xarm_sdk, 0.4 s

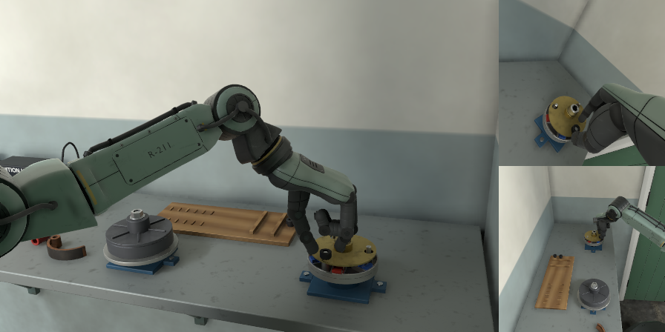R 388 -400 95, 1 -6 -100, 17 -98 6, 12, tips 20 35 149, 21 78 150, 8 54 87, -14 48 79. Base. Camera -351 -447 493, 92 20 -34, 20 -98 -5
arm.set_servo_cartesian([388.3, -400.3, 95.2, 176.4, 0.0, 9.7])
arm.set_gripper_position(89)
arm.move_thumb(19.6, 34.5, 148.9)
arm.move_index(20.5, 77.5, 149.9)
arm.move_middle(8.2, 53.8, 86.7)
arm.move_ring(-13.8, 48.5, 79.0)
base.move(0.0, 0.0, 0.0)

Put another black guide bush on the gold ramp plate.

arm.set_servo_cartesian([423.2, -386.0, 138.5, 176.5, 0.4, 23.7])
arm.set_gripper_position(85)
arm.move_thumb(19.4, 34.7, 148.9)
arm.move_index(20.4, 77.5, 149.8)
arm.move_middle(8.2, 52.7, 89.1)
arm.move_ring(-13.8, 48.5, 80.0)
base.move(0.1, 0.0, 0.0)
